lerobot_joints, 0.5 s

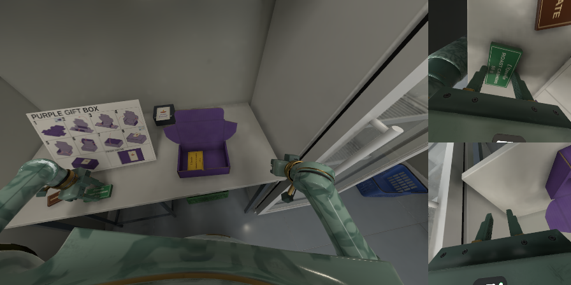R joints -1 25 -20 133 33 -99 61, 409 -217 1010, 67 1 -75, 0 100 1, 30. L joints -20 52 15 90 95 -93 -56, 274 521 885, 6 -20 -98, 95 31 -1, 55. Torso joints 462. Base. Head 5 52. Camera 106 7 1493, 62 6 -78, 9 -100 0
{"right_j1.pos": -1.0, "right_j2.pos": 24.6, "right_j3.pos": -19.7, "right_j4.pos": 132.8, "right_j5.pos": 32.8, "right_j6.pos": -98.8, "right_j7.pos": 61.5, "right_grip.pos": 27, "left_j1.pos": -20.0, "left_j2.pos": 51.9, "left_j3.pos": 14.9, "left_j4.pos": 89.7, "left_j5.pos": 94.5, "left_j6.pos": -93.4, "left_j7.pos": -55.9, "left_grip.pos": 50, "t1.pos": 461.8, "forward.pos": 0.0, "left.pos": 0.0, "turn_left.pos": 0.0, "pan.pos": 5.1, "tilt.pos": 51.6}

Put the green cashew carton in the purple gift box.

{"right_j1.pos": -1.1, "right_j2.pos": 24.6, "right_j3.pos": -19.7, "right_j4.pos": 132.7, "right_j5.pos": 32.7, "right_j6.pos": -98.7, "right_j7.pos": 61.5, "right_grip.pos": 27, "left_j1.pos": -13.0, "left_j2.pos": 57.5, "left_j3.pos": 6.3, "left_j4.pos": 105.5, "left_j5.pos": 95.0, "left_j6.pos": -96.1, "left_j7.pos": -19.6, "left_grip.pos": 48, "t1.pos": 462.0, "forward.pos": 0.1, "left.pos": 0.1, "turn_left.pos": 0.0, "pan.pos": 5.2, "tilt.pos": 51.6}
